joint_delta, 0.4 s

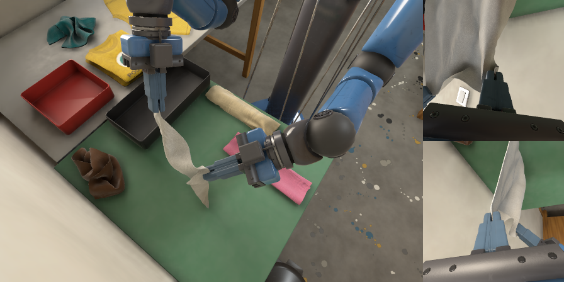R joints -7 23 115 15 -106 -55, 600 -95 1120, 47 31 -83, -86 40 -34, 2. L joints -3 10 104 41 -64 -38, 629 60 1054, 65 -61 -45, 66 75 -6, 2. Torso joints 748. Base. Camera 763 158 1503, -38 -28 -88, -60 80 1

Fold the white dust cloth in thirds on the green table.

R487511479455507447501 L485535519404417447501 B500500500
